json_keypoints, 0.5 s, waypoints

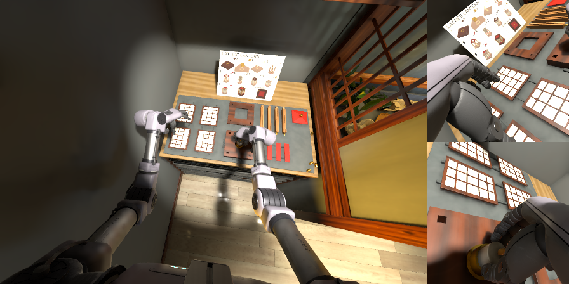R 572 -111 94, 2 -1 -100, 50 87 0, 34, tips 16 20 125, 22 68 125, 5 70 125, -12 43 56, -28 41 50. L 571 235 221, -1 -15 -99, -87 49 -6, 96, tips 15 12 123, 26 -105 124, 5 -106 125, -16 -106 122, -40 -102 103. Base. Camera 215 7 949, 36 5 -93, 13 -99 0
{"right": {"points": [569.5, -110.2, 214.1, 558.5, -134.5, 94.0, 585.1, -87.9, 94.2], "thumb": [15.5, 20.4, 124.6], "index": [22.4, 68.1, 125.2], "middle": [5.0, 70.0, 125.2], "ring": [-11.8, 43.2, 55.5], "little": [-27.8, 40.5, 50.3]}, "left": {"points": [572.4, 253.6, 339.8, 520.3, 263.7, 217.6, 621.1, 206.8, 224.9], "thumb": [15.0, 12.0, 123.1], "index": [25.9, -105.4, 124.4], "middle": [5.0, -106.2, 125.3], "ring": [-16.1, -106.3, 121.7], "little": [-39.7, -102.0, 103.2]}, "base": [0.0, 0.0, 0.000]}

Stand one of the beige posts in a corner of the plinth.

{"right": {"points": [529.2, -111.8, 266.7, 516.4, -136.2, 144.5, 548.7, -71.8, 149.5], "thumb": [15.5, 12.4, 124.6], "index": [23.4, 79.1, 125.2], "middle": [5.0, 80.0, 125.2], "ring": [-11.6, 40.7, 64.5], "little": [-27.6, 38.6, 57.8]}, "left": {"points": [516.5, 207.7, 225.9, 490.1, 243.6, 100.2, 561.6, 153.1, 112.9]}, "base": [0.0, -0.2, 0.000]}
